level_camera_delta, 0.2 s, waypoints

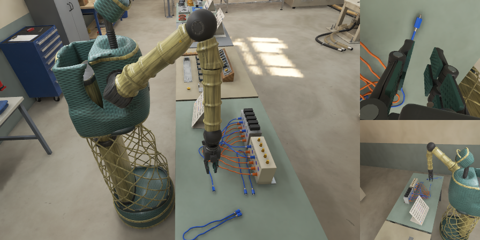R 118 979 751, 0 100 -6, -99 -1 -12, 28. Base. Camera 1141, -3 65 76, 100 5 0

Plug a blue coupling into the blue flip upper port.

R502509499500501500500 B500500500
